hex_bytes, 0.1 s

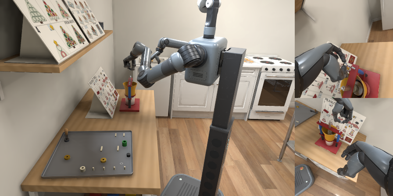R 79 467 1710, 21 94 -27, -98 21 -4, 40, tips 17 18 124, 26 75 125, 6 75 124, -15 75 121. L -121 463 1606, -2 100 0, 74 2 -67, 3, tips 17 -31 108, 25 -56 110, 6 -45 65, -13 -42 58. Base. Camera 739, 1 40 92, 100 -3 0

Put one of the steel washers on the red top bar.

8008008008008008009598008008008008008008008008008008008008027FD889800800800FFF800800800800800800800800800800800800800800800
